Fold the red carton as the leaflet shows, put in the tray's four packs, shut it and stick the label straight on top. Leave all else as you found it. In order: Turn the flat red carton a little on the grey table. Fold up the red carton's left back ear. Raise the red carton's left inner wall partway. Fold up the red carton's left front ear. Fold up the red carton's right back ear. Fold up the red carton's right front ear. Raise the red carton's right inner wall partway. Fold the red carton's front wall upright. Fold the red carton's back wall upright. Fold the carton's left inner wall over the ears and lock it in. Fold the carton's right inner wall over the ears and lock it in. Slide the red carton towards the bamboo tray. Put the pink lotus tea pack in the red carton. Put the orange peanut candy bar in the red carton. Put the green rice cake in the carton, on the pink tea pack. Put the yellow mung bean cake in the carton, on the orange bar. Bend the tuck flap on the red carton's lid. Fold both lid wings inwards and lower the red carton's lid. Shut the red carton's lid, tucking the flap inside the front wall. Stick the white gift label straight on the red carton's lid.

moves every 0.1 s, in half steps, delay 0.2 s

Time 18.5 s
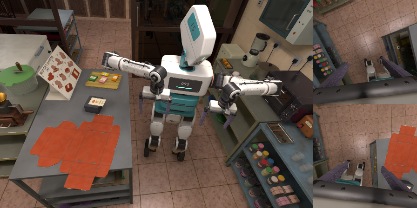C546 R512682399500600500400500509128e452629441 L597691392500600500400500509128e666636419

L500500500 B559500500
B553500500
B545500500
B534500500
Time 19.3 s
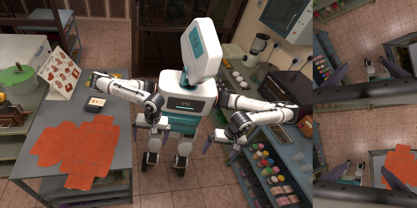C546 R509682362500600501400500509128e448629404 L593691354500600500400500509128e663636382

B501500480
B502500471
B503500462
R497500501 L497500501 B504500454
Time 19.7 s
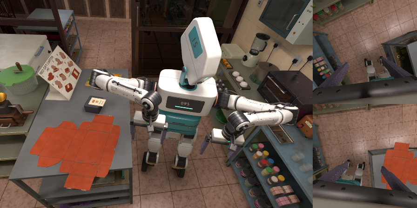C546 R504682365500600500401500515128e446629411 L588691353499600500401499515128e659636376

B504500447
B504500440
B504500434
B505499429
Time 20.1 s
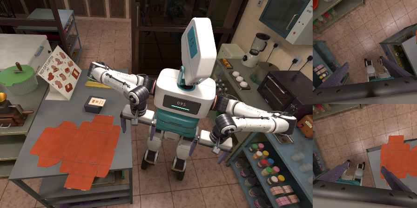C546 R490682374500600500405500530128e440629428 L571691348500600500405500530128e645636360

L498500499 B505499425
B505500422
R499500502 B505500420
L502500501500502500500 B506500420
